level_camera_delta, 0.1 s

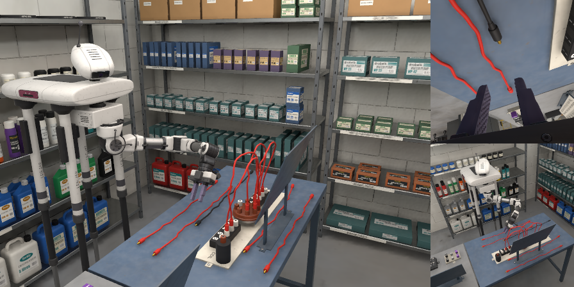R -88 714 1405, -28 78 -55, 82 -10 -56, 32. Base. Camera 835, 0 31 95, 100 1 0

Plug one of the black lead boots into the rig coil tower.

R506531497496490513500
